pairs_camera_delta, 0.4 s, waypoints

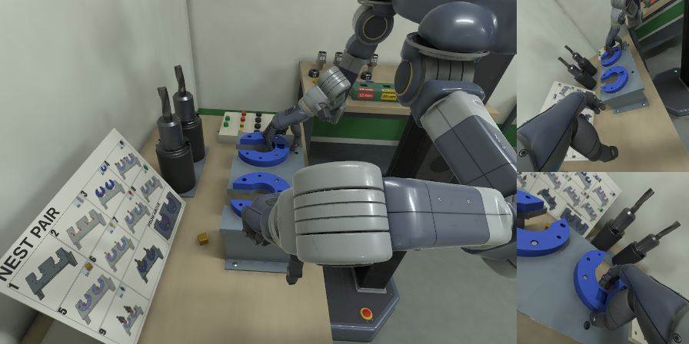R 72 -79 887, -6 75 66, -100 -8 1, 52, tips 15 13 125, 24 80 126, 6 81 125, -10 40 66, -21 39 60. L 34 117 432, -3 77 64, 30 62 -73, 73, tips 14 -3 124, 24 -90 125, 6 -91 125, -10 -40 66, -21 -39 60. Base. Camera 656, 3 -77 -64

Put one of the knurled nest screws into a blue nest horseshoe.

R: position x=-17 y=-54 z=+29 rotation rx=-0.1 ry=-7.7 rz=-7.2 grip=-1 thumb thumb_x=+0 thumb_y=+0 thumb_z=+0 index index_x=+0 index_y=+0 index_z=+0 middle middle_x=+0 middle_y=+0 middle_z=+0 ring ring_x=+0 ring_y=+0 ring_z=+0 little little_x=+0 little_y=+0 little_z=-1 | L: position x=+0 y=+0 z=+0 thumb thumb_x=+0 thumb_y=+0 thumb_z=+0 index index_x=+0 index_y=-1 index_z=+0 middle middle_x=+0 middle_y=+0 middle_z=+0 ring ring_x=+0 ring_y=+0 ring_z=+0 little little_x=+0 little_y=+0 little_z=+0 | base forward=+0 left=+0 turn_left=+0.0
